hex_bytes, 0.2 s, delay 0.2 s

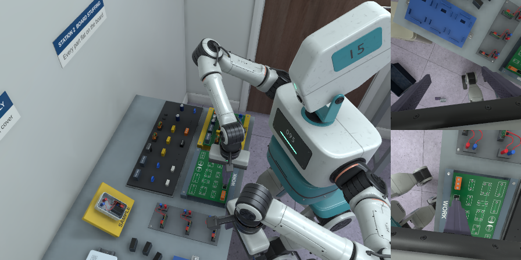R 114 995 626, 0 100 0, -97 0 26, 0. L 121 850 319, 0 100 0, -34 0 94, 128. Base. Camera 1040, 0 75 66, 100 0 0

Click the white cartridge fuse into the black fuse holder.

7F5802849800800800FFF800800800800800800000800800800
